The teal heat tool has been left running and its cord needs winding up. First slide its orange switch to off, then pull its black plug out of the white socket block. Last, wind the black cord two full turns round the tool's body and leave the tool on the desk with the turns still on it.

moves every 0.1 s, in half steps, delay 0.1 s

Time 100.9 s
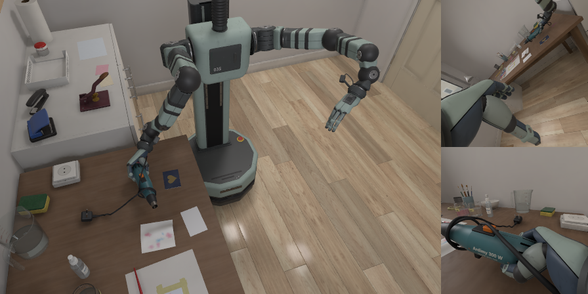C549 R421747428531560426410494458021t512516602i518554605m507547603r490546600e472664474 L608704460488598485572518567081t513511603i518411604m503410605r489410602e617666544

R487492485487474491500
R491494487487472491500
R495496487490472493500
R496498489493472496500
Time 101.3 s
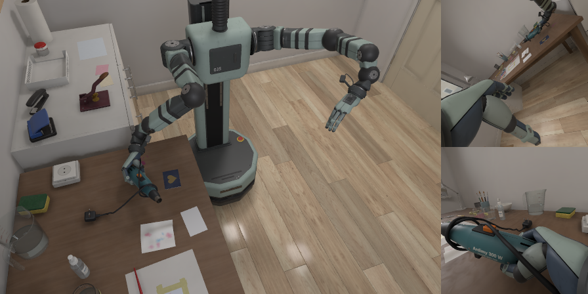C549 R420746424548551429419494441021t512516602i518554605m507547603r490546600e476681473 L608704460488598486572518567081t513511603i518411604m503410605r489410602e617666544

R500500491496472498500
R505500494499472502500
R509502495504476506500
R507504499508480511500
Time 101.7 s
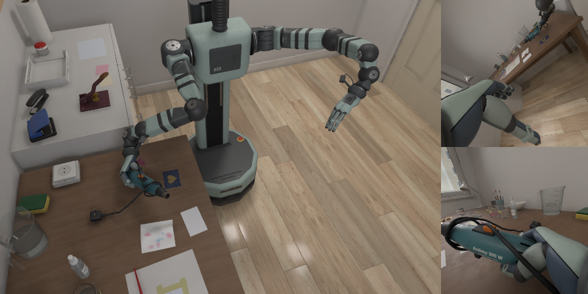C549 R421747422561551440433493426021t512517602i518554605m507547603r490546600e477700476 L608704460488598486572518567081t513511603i518411604m503410605r489410602e617666544

R505508503511486514500
R506508505512492517500
R504508506513498520500
R501506507511500519500
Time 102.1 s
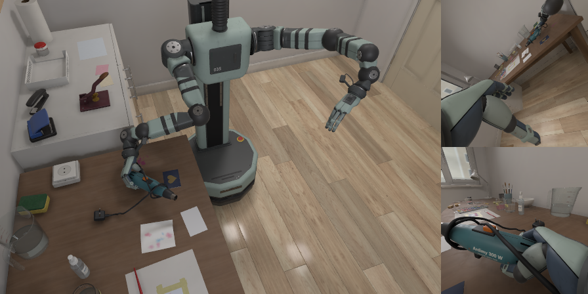C549 R423750423558565451441492420021t512517602i518554605m507547603r490546600e480714482 L608704460488598486572518567081t513511603i518411604m503410605r489410602e617666544

hold
hold
hold
R499500502501500503500
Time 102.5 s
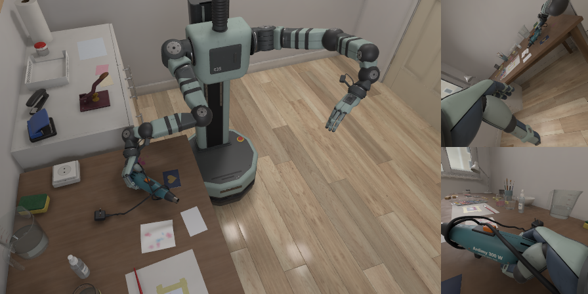C549 R423750423555569453441492419021t512517602i518554605m507547603r490546600e481716484 L608704460488598486572518567081t513511603i518411604m503410605r489410602e617666544

R501504503505500507500
R501506503506500510500
R499508502506500510500
R500508500506500510500
